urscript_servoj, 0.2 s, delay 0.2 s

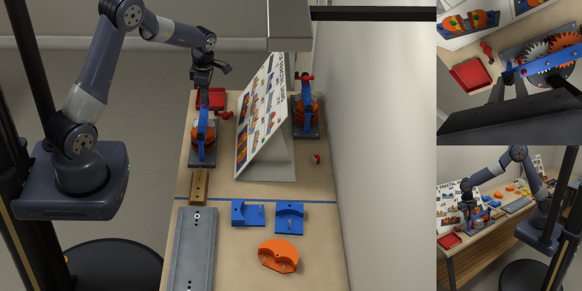R joints -45 42 80 0 58 -129, 404 349 926, -1 0 -100, -11 -99 0, 23. Torso joints 505. Base. Camera 527 -1120 2022, -4 75 -67, 100 4 -2
servoj([-0.7886, 0.7262, 1.4004, 0.0066, 1.0164, -2.2428])
rq_move(202)
set_torso([0.505])
set_base([0.000, 0.000, 0.0000])

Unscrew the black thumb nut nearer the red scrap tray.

servoj([-0.7885, 0.7257, 1.3990, 0.0052, 1.0131, -2.8794])
rq_move(168)
set_base([0.000, 0.000, -0.0001])
